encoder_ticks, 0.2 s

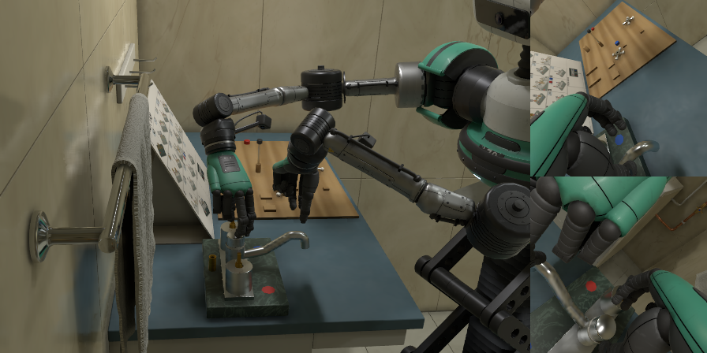R joints 91 32 -78 57 113 -77 -66, 620 -142 133, -1 0 -100, 6 100 0, 48, tips 15 15 125, 23 78 125, 6 79 126, -10 40 66, -21 40 59. L joints 79 6 -58 69 89 -87 -51, 503 -104 159, 0 1 -100, 31 95 1, 40, tips 15 -19 124, 23 -74 125, 6 -75 125, -10 -40 66, -22 -39 60. Torso joints 212. Base. Camera 1053 780 669, -43 -81 -39, -89 45 5
3088,2413,1160,2693,3339,1174,1297,48,15,15,125,23,78,125,6,79,126,-10,40,66,-21,40,59,2951,2112,1392,2837,3057,1062,1464,40,15,-19,124,23,-74,125,6,-75,125,-10,-40,66,-22,-39,60,212,0,0,2048

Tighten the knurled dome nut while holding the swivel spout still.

3088,2412,1161,2690,3340,1173,1295,48,15,15,125,23,78,126,6,79,126,-10,40,66,-21,40,59,2941,2114,1389,2839,3052,1072,1457,40,15,-19,124,23,-74,125,6,-75,125,-11,-40,66,-21,-38,60,213,0,0,2048
